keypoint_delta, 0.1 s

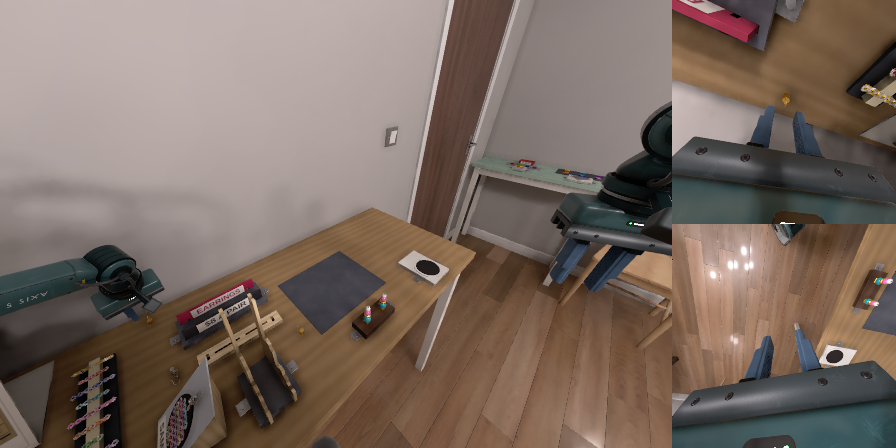R 360 241 246, 0 100 1, -92 -1 38, 31. L -496 489 378, -26 94 22, -62 1 -78, 27. Base. Camera 541, 0 52 86, 100 0 0

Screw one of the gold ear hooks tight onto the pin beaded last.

R500500500504500498496500502 L498517501500500500500500500
